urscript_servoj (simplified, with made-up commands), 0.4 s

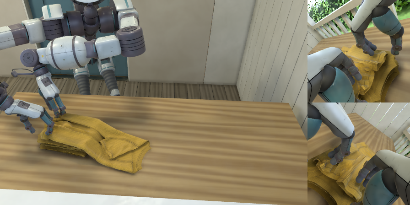R joints 137 76 -100 106 122 -58 -48, 680 -345 104, 3 7 -100, 35 93 8, 50, tips 22 23 153, 30 93 154, 5 93 154. L joints 137 -8 -95 104 69 -110 131, 571 -277 103, 6 4 -100, -91 -41 -7, 50, tips 21 -22 153, 30 -93 155, 6 -93 154. Torso joints 271. Base. Camera 1644 -183 944, -73 27 -63, 34 94 0
right: servoj([2.3993, 1.3200, -1.7536, 1.8520, 2.1223, -1.0191, -0.8320])
right: rq_move(148)
right: set_thumb([0.022, 0.023, 0.153])
right: set_index([0.030, 0.093, 0.154])
right: set_middle([0.005, 0.093, 0.154])
left: servoj([2.3928, -0.1398, -1.6652, 1.8068, 1.2046, -1.9188, 2.2913])
left: rq_move(147)
left: set_thumb([0.021, -0.022, 0.153])
left: set_index([0.030, -0.093, 0.155])
left: set_middle([0.006, -0.093, 0.154])
set_torso([0.271])
set_base([0.000, 0.000, 0.0000])

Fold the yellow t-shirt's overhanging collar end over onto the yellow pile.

right: servoj([2.4637, 1.2979, -1.7751, 1.8467, 2.1117, -1.0365, -0.7574])
right: set_thumb([0.021, 0.022, 0.153])
right: set_middle([0.006, 0.093, 0.154])
left: servoj([2.4317, -0.0485, -1.6416, 1.8897, 1.1501, -1.7966, 2.0713])
left: set_thumb([0.022, -0.022, 0.153])
